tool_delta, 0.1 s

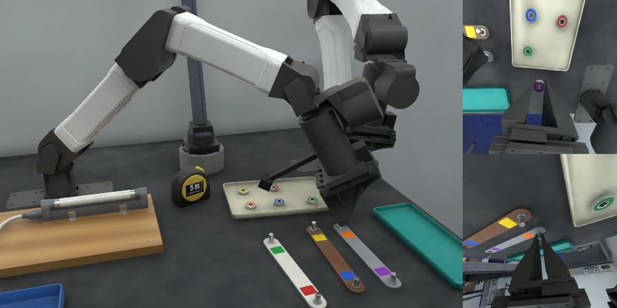R 188 412 692, 50 86 -5, 11 -1 99, 7. L 197 364 818, -14 99 -4, -5 3 100, 21. Camera 434, 0 39 92, 100 0 0

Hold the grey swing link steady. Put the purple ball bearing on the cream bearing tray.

R500500500500500500493 L534512521501501500490
